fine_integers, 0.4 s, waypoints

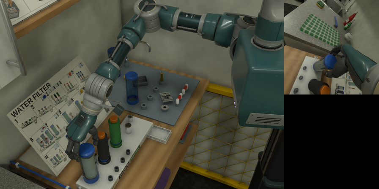R 559 84 186, 0 0 -100, 55 84 -1, 67, tips 15 6 124, 24 88 125, 6 88 125, -10 40 66, -21 39 59. Base. Camera 282 708 962, 10 -76 -64, -99 -12 -2
55914,8401,18593,-9003,-30076,77,6736,1493,558,12435,2369,8798,12535,602,8790,12546,-1005,4006,6621,-2137,3919,5918,0,0,0

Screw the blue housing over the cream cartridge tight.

56104,8434,18655,-1713,-31372,-32,6745,1503,552,12436,2366,8819,12531,627,8827,12546,-1010,4005,6573,-2107,3908,5877,8,4,0
